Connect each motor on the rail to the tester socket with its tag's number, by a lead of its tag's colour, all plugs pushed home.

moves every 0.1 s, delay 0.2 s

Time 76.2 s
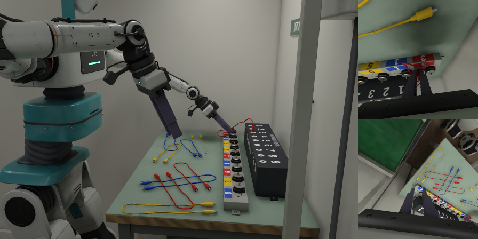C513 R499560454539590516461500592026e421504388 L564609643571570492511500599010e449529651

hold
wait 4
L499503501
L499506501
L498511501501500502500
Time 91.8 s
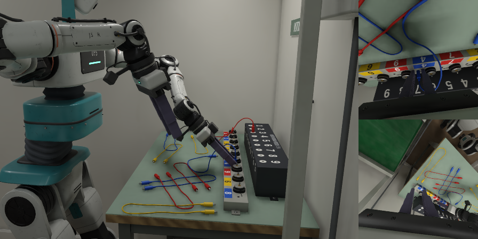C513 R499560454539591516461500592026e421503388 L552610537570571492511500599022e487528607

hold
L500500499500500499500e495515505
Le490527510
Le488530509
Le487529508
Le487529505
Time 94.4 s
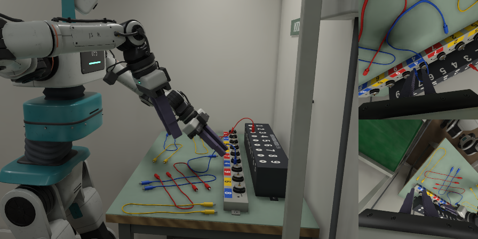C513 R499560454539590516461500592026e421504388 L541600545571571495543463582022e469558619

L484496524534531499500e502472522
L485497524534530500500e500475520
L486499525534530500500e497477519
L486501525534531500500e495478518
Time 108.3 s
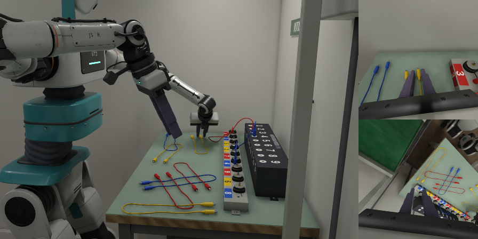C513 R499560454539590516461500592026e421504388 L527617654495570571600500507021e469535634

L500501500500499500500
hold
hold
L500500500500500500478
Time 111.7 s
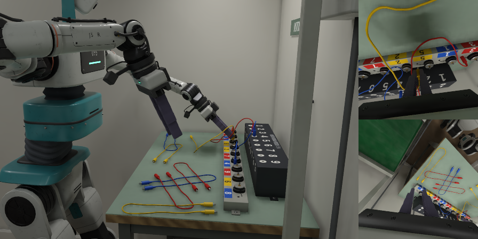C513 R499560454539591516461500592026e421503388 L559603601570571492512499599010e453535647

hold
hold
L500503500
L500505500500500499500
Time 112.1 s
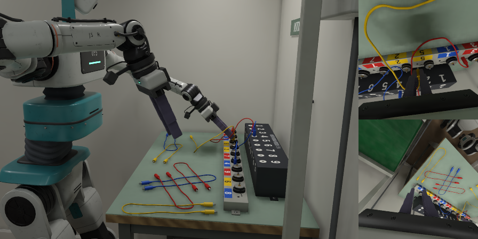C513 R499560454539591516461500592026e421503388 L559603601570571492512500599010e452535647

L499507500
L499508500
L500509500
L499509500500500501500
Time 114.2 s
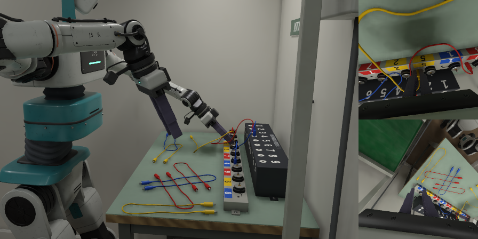C513 R499560454539591516461500592026e421503388 L560609601570571492512500599010e453538646

hold
hold
hold
L498497501
L494493502
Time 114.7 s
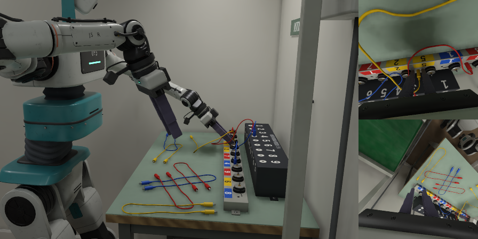C513 R499560454539591516461500592026e421503388 L559609601570571492512500599022e453538646

L487487505505502502500
L479483509513504505500
L475482514521507508500
L474485518527510511500e503484503
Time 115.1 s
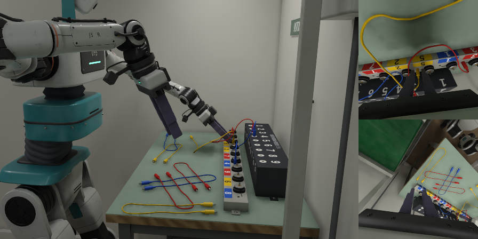C513 R499560454539591516461500592026e421503388 L555605602569572495514494599022e450534649

L474489521529513514500
L474492524530514517500
L473496525529514519500
L474498526527514520500
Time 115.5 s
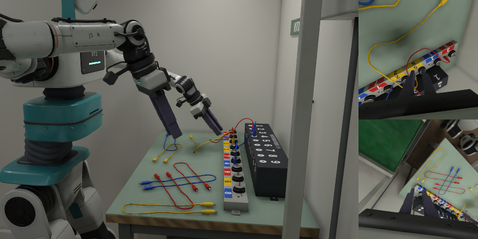C513 R499560454539591516461500592026e421504388 L543599611556582516533461586022e452529650

L475500526525514522500
L476502527524514524500
L477505527522514526500
L478507527520514527500
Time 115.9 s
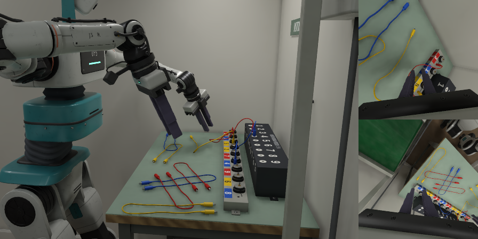C513 R499560454539590516461500592026e421504388 L533598620538585537561447560022e455528648

L480509526518513526500
L483510524515511524500
L486512520512509522500e513502489
L490513515509508520500
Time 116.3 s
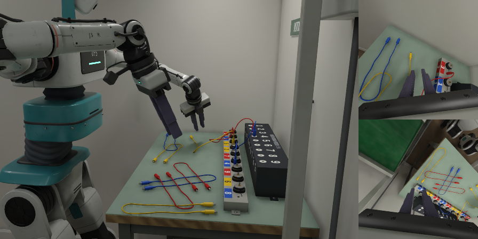C513 R499560454539591516461500592026e421504388 L522602634512580559591468526022e462529643

L493512512506506516500
L495511509505504513500
L497509505504503509500
L499506502502502506500
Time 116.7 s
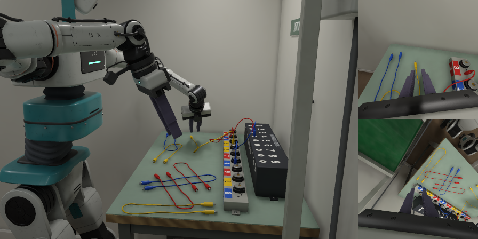C513 R499560454539591516461500592026e421503388 L518607640496573568599492513022e467531638

L500503502501501503500
hold
hold
hold
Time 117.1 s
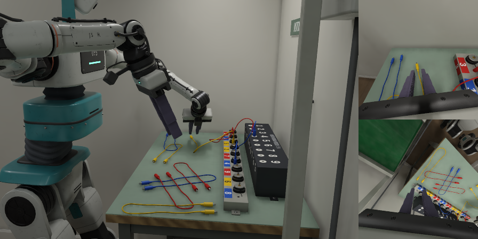C513 R499560454539591516461500592026e421503388 L517609641492571570599500511022e468532636

L500501503
L499502508500499500500
L497504514500498500500
L496507517500498500500
L497510518500497500500
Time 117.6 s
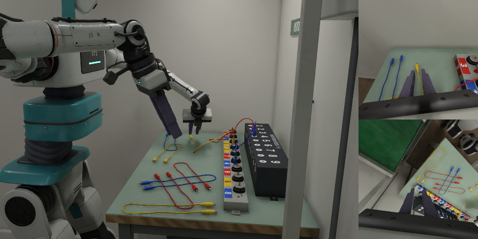C513 R499560454539591516461500592026e421503388 L517610644492571570599500512022e467532638

L497513516500497500500
L497513511500498500500
L498511508500499500500
L499508504500499500500
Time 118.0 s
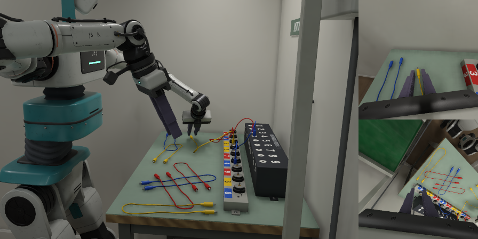C513 R499560454539591516461500592026e421503388 L516615651489571570599500516022e465534638

L500505501
hold
hold
L500500500
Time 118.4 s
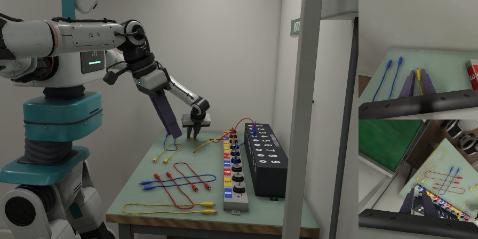C513 R499560454539591516461500592026e421503388 L515618653488571570599500517022e466535638

hold
L500500500500500500478
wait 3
L500499500
L500494500499499498500
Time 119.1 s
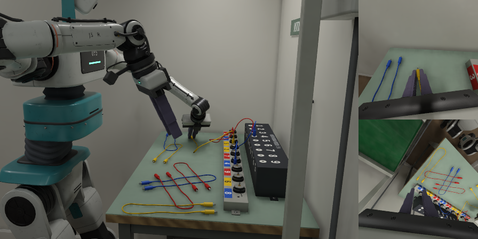C513 R499560454539591516461500592026e421503388 L515618653488571570599500517011e466535638

L501487498499499496500
L504476492497497491500
L508467484495495485500
L513463474492493480500
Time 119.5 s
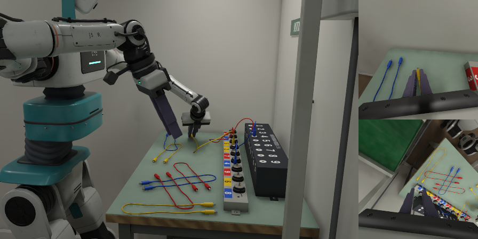C513 R499560454539591516461500592026e421503388 L515615652489572569598497518011e464534639

L518463466491491478500
L521467460490490478500e501487502
L523471456488490478500e504490499
L525474454487491478500
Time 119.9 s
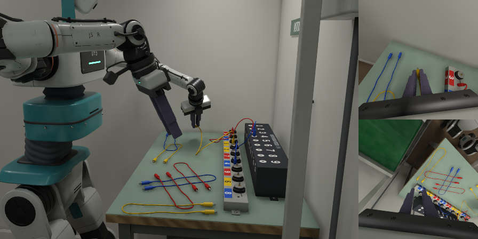C513 R499560454539591516461500592026e421503388 L521599641505580560591472529011e460528645

L526477453486490479500
L527480452485490480500
L528483450483490481500
L529485450482490482500
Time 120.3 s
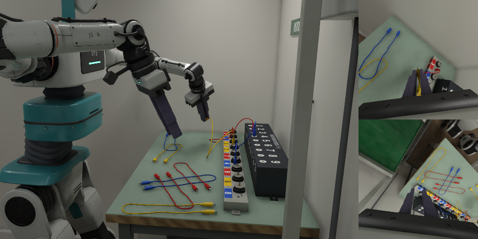C513 R499560454539591516461500592026e421503388 L534586619527585545569451552011e464525642

L529487450482489482500
L530490450481489483500
L531492450479490484500e512506486
L532495451478491485500
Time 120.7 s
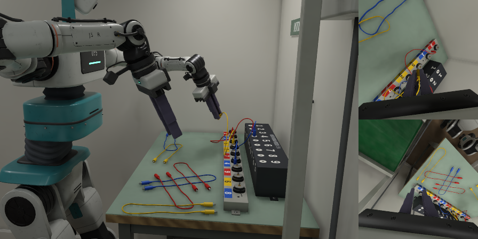C513 R499560454539591516461500592026e421503388 L546580596545585528545452575011e470528635

L532498453479491487500
L531502457480492489500
L529506463482493490500
L525509472484495492500
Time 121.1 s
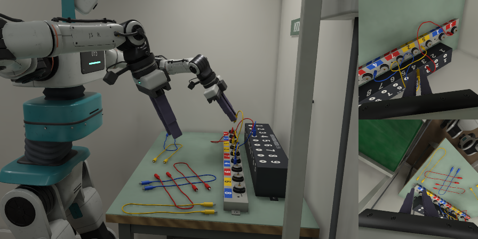C513 R499560454539591516461500592026e421504388 L559578577558581511526469592011e475531630

L522512479486496493500
L518513486489497495500
L513513492492498497500
L509510497494498498500
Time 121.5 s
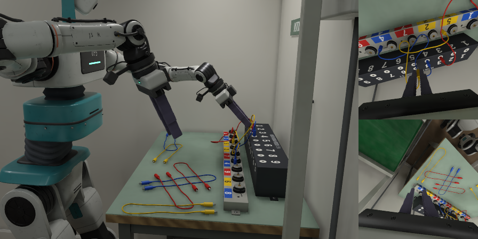C513 R499560454539591516461500592026e421504388 L571581564567574497514491599011e477538623

L505506499496499498500
L502503499
hold
hold
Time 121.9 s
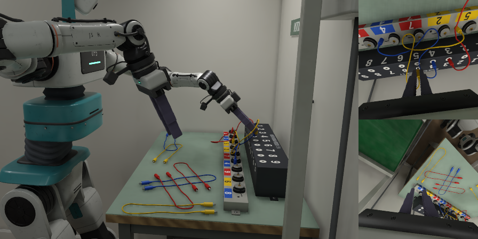C513 R499560454539591516461500592026e421504388 L575586561570571492512500599011e476542622

hold
L499501498
L499503495
L499507496
L500509499
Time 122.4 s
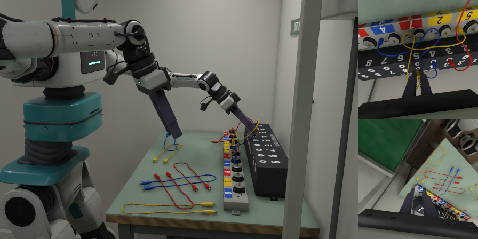C513 R499560454539591516461500592026e421504388 L575586561570571492512500599011e476542621

L500507501
L500503503
L501501507
L502500509e498495506
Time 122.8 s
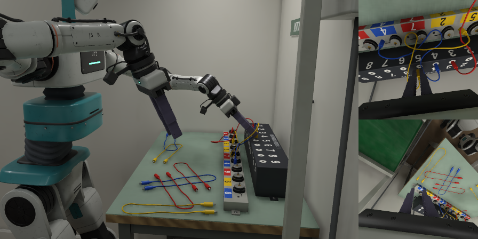C513 R499560454539591516461500592026e421504388 L575589560570571492512500599011e476544621

L502500508
L501500506
hold
L500500499
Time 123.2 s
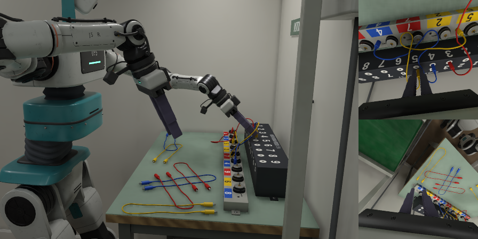C513 R499560454539590516461500592026e421503388 L575589563570571492512500599011e475542623

L499500495
L499500493
L499500494
hold
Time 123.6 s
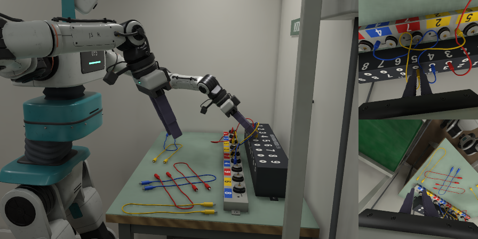C513 R499560454539591516461500592026e421503388 L575589563570571492512500599011e476543622

L500501499
L500502499
L499505500
L499507501
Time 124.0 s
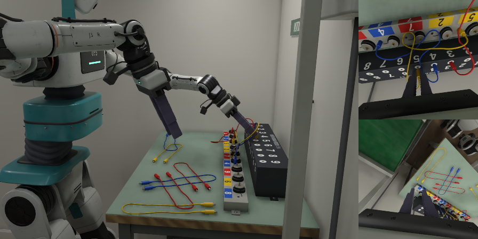C513 R499560454539591516461500592026e421503388 L575590561570571492512500599011e476543622

L499506501500500501500
hold
hold
hold
